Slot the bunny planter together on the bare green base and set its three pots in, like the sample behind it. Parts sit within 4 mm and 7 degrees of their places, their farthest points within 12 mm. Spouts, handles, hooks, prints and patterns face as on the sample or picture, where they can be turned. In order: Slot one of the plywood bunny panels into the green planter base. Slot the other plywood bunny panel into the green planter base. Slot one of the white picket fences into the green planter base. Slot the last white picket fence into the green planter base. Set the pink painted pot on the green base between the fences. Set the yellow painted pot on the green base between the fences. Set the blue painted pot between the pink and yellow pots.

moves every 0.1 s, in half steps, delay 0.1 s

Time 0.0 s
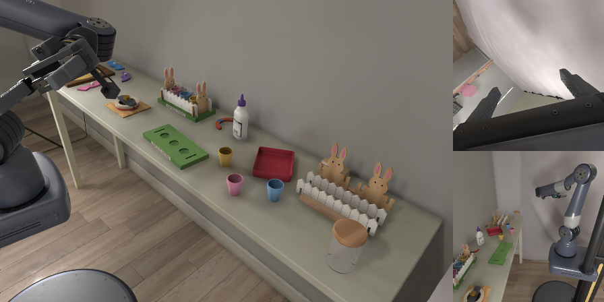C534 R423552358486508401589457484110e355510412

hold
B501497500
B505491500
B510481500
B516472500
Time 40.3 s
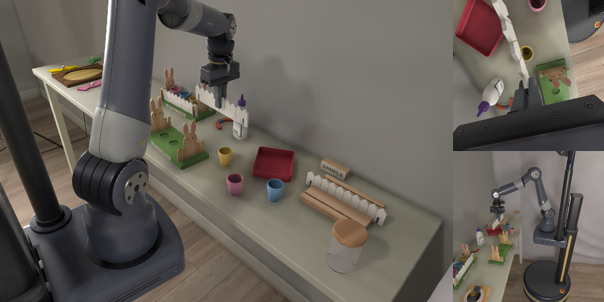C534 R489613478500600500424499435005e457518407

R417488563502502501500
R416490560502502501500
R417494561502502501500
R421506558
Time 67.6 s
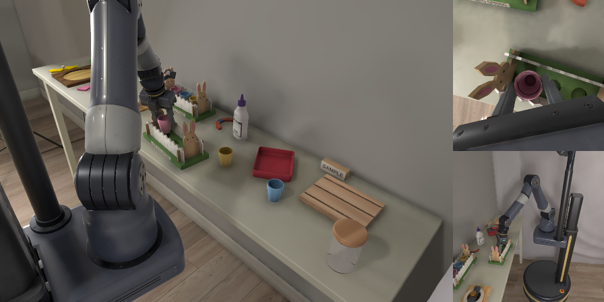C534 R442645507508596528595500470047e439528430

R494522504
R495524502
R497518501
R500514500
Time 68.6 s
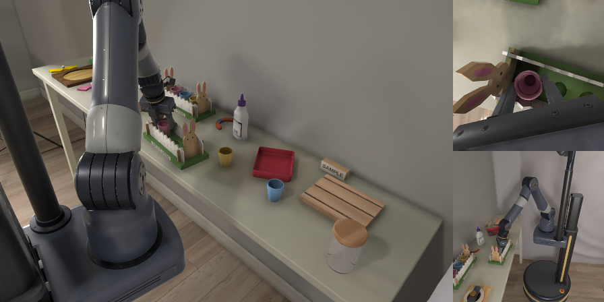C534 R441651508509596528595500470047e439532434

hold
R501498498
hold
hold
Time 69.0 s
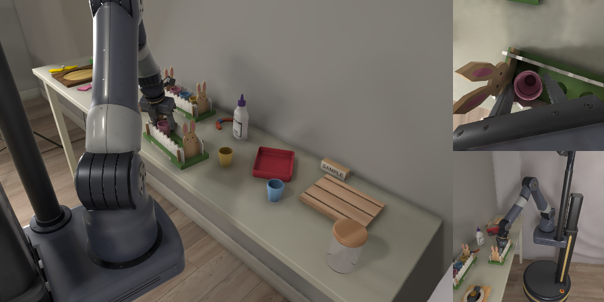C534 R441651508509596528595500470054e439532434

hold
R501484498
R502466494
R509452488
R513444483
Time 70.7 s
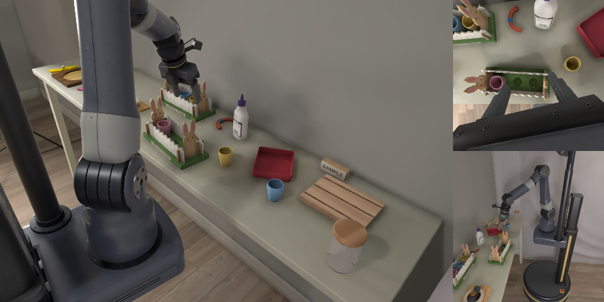C534 R468613487519594528583500444071e445513399

R581536438504526495500
R575548443504524495500
R566564450503522497500
R555574456503518499500
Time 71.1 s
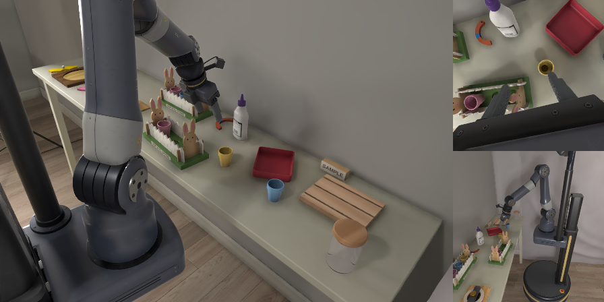C534 R486622474527593527570500429071e448513396

R539578470503514499500
R524576481501508498500
R512560492501504498500
R504540495
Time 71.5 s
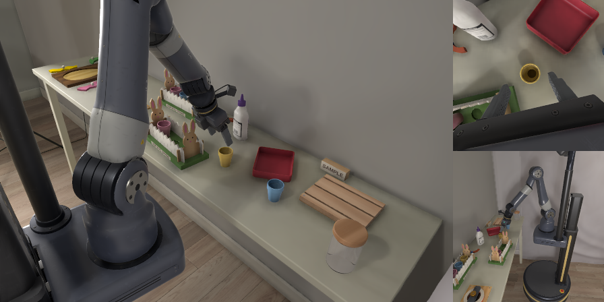C534 R493639468530592525564500423071e455516405

R501520496
hold
hold
hold
R506512502
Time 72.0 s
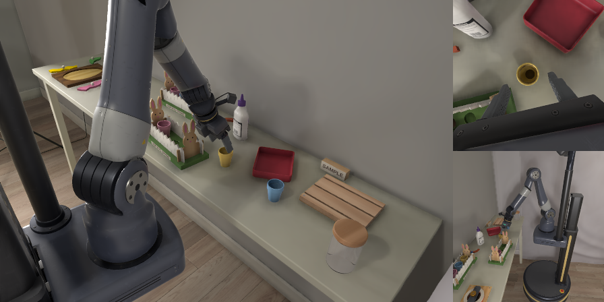C534 R494643468530592525563500423071e457518410

R510524508
R514534509
R514538509
R512532509
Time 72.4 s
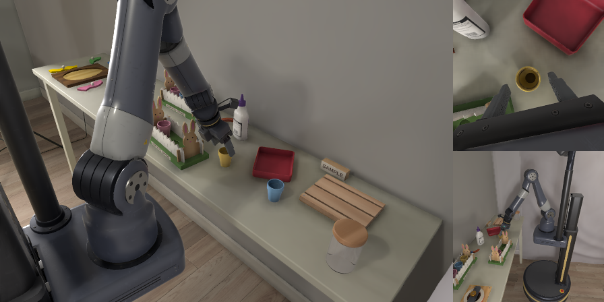C534 R496649470530592525563500423071e459521414

R509522505
R504510501
hold
hold
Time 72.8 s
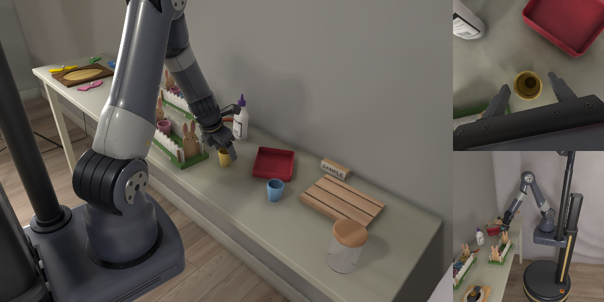C534 R497654471530592525563500423071e462524419

R499498497500500500474
hold
hold
hold
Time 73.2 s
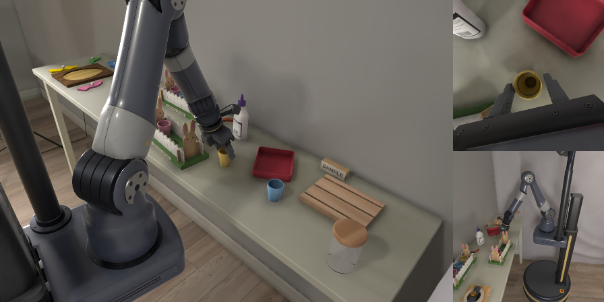C534 R497653471530592525563500423051e462524419

hold
hold
R501500498500500500497
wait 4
R501482498
R501460498
R501436498
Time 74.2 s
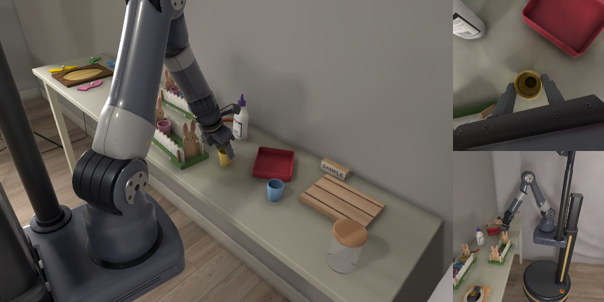C534 R497652471530592525563500423048e462524418

R499420497
R491412501500504500500
R483408504500508500500
R471408510500512500500
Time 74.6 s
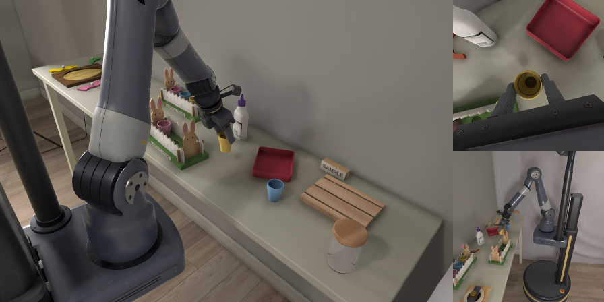C534 R496636471530592525562500422048e456517406

R456408515500518500500
R442414523500524500500
R432424528500528500500
R420440530500534500500
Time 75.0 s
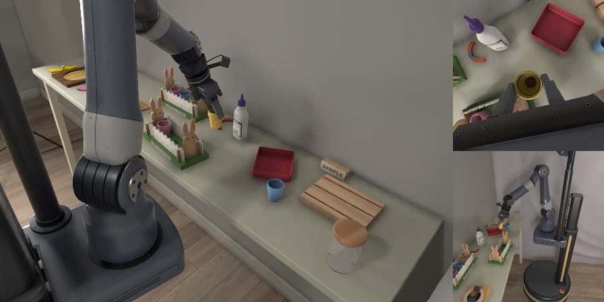C534 R487616475533592520552500415048e448513397

R415460532500536500500
R414494536500536500500
R417526533501534503500
R440558524501524503500
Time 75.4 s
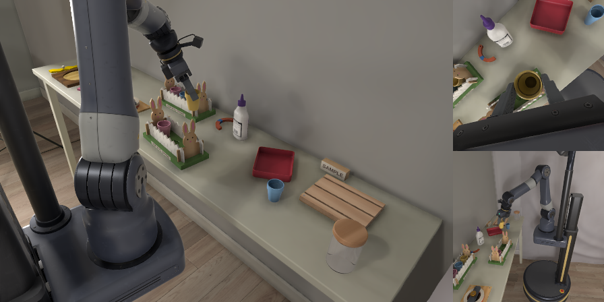C534 R469608483538592510528499404048e442514401

R465578513502514501500
R486592503500506500500
R497598497
R504592495
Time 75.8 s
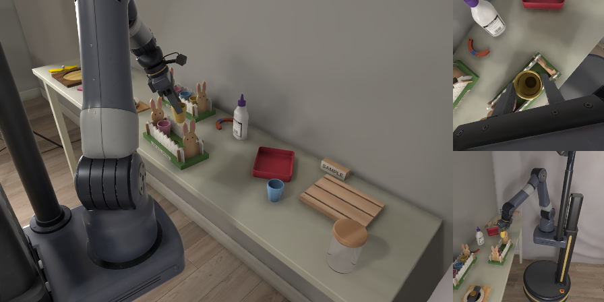C534 R459624486539592505515499401048e439519414

R505580493
R505558491
R508538490
R505518491
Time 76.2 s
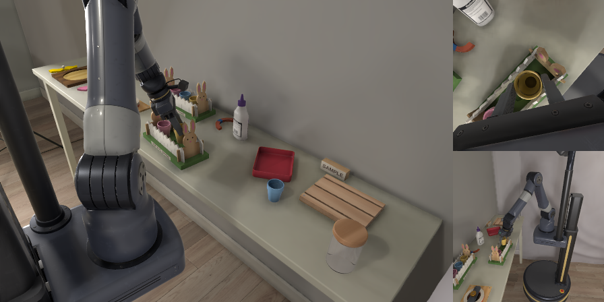C534 R460642485539592505515499401048e439525424

hold
hold
hold
R503510497
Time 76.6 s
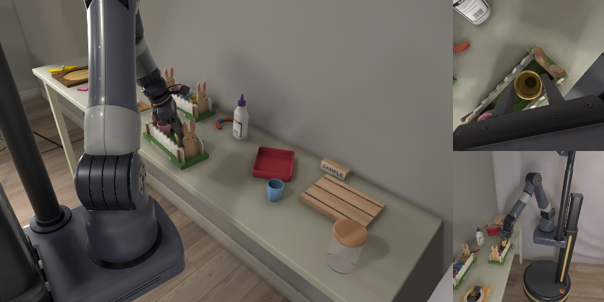C534 R461644484539592505515499401048e440525425

R507522494
R507524494
R504518495
R503516497
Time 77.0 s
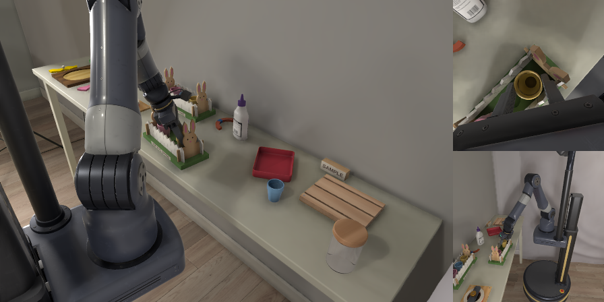C534 R462648483539592505515499401048e440527427

R501514498
R501506498
hold
hold
R501500498500500500507
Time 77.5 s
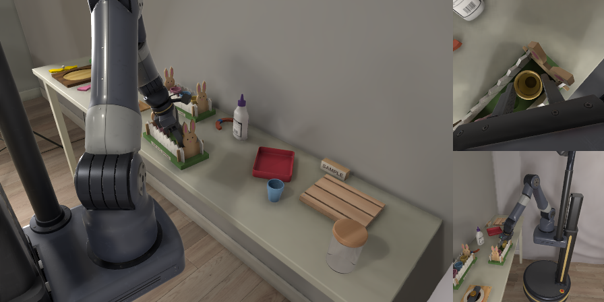C534 R462651483539592505515499401048e440528429

R501498498
hold
hold
hold
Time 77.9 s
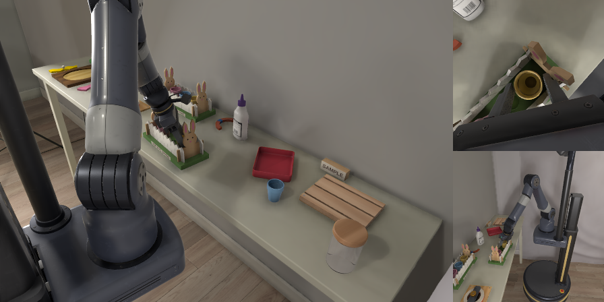C534 R462651483539592505515499401055e440528429

hold
R500484500
R497466501
R493450508
R489440513
R489424511
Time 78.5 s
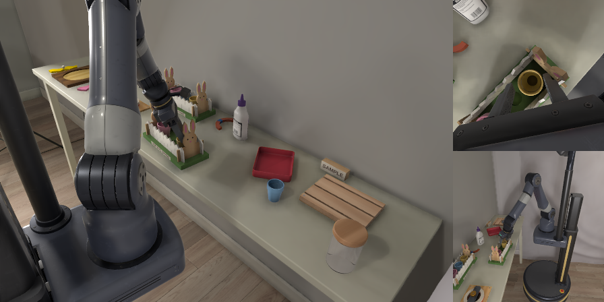C534 R461644484539592505515499401055e440525426

R494414504
R500412500
R509416493500500500516
R535434475500496500500
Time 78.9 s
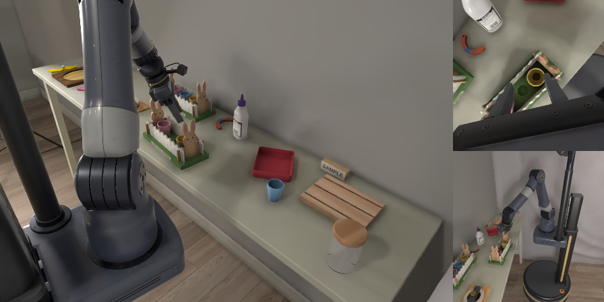C534 R459627486539592505515499401055e439520416

R564460454500492500500
R582484441500488500500
R587498434500488500500
R587508432500488500500
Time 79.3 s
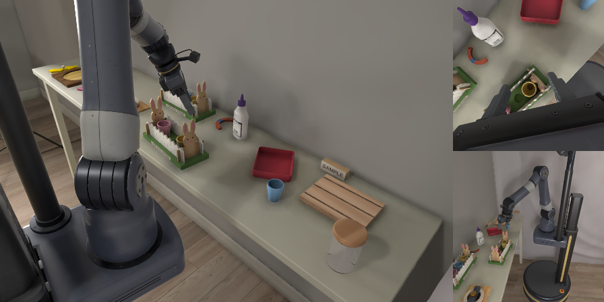C534 R471617478538592508521500402071e443514403

R587514434500486500500
R585518432501486498500
R584520431501488498500
R582524428498488499500
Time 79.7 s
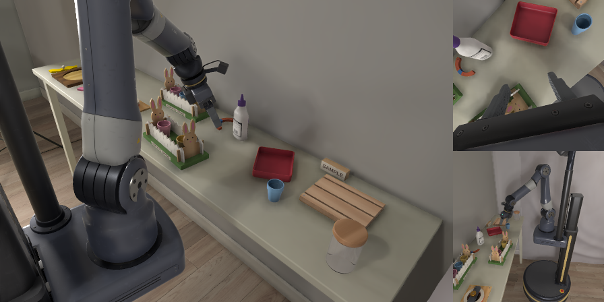C534 R488619466537592512530500405071e448512393

R580528430498488499500
R578530429500488500500
R578532429500488500500
R576538428499488497500
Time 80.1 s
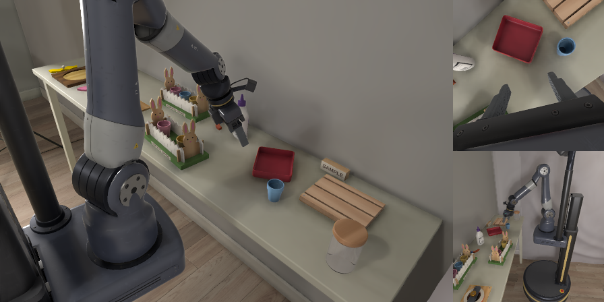C534 R508626449535592516540501408071e452512390

R571542430499488497500
R565548435500488500500
R557552445500490500500
R538546461498494499500
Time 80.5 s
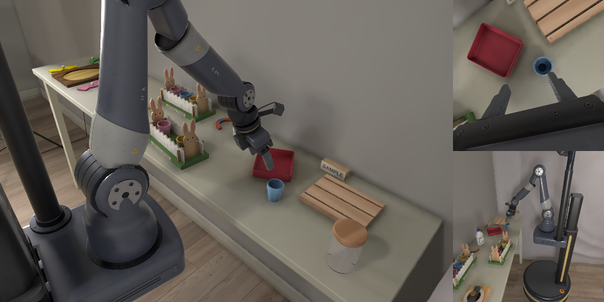C534 R524635434533592520548501412071e462514390

R518536479498496499500
R507520492
R501506496
hold
